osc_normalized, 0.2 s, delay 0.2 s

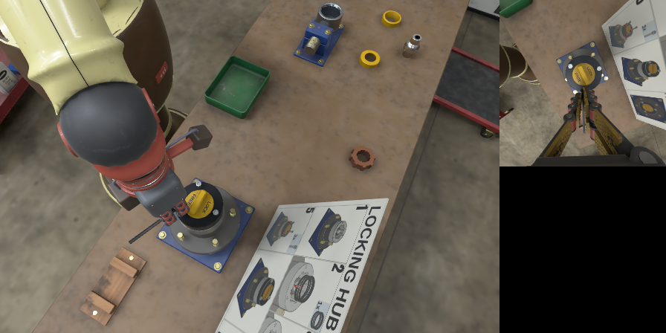R 457 -381 185, 0 0 -100, 86 -51 0, 4. Camera 629 -487 726, -13 38 -91, 94 35 1

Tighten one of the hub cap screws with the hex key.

[-0.007, 0.016, 0.000, 0.008, 0.000, -0.677, 1.00]
